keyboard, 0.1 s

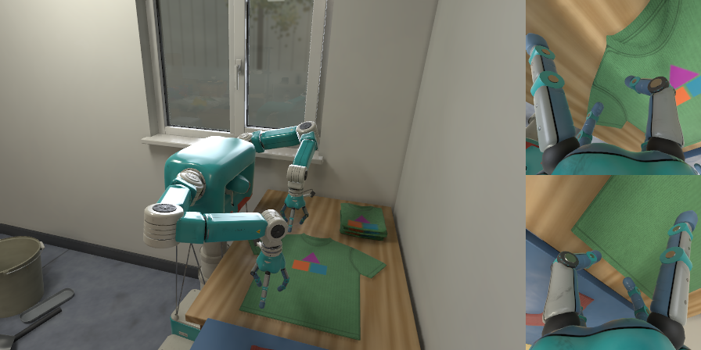R 39 667 746, 0 100 0, 97 0 -26, 48, tips 0 -31 123, 92 0 112, 0 30 123, -92 0 112. L 149 669 1136, 0 100 1, 96 0 -27, 47, tips 0 30 123, 94 0 110, 0 -30 123, -94 0 110. Base. Camera 1560, 1 38 93, 100 -3 0

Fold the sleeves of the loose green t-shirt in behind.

R> f10 w1 L> f10 w1
